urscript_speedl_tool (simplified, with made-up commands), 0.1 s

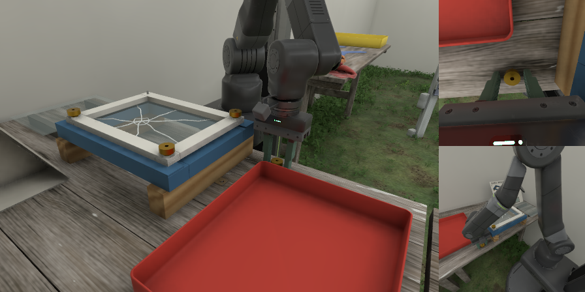R 135 322 545, 0 100 0, -81 0 59, 40. Base. Camera 336, 0 46 89, 100 -1 0

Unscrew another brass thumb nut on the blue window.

speedl(in_tool([0.006, 0.007, -0.178, 0.00, 0.00, 0.00]), a=5)
rq_move(162)
set_base([0.000, 0.000, 0.00])
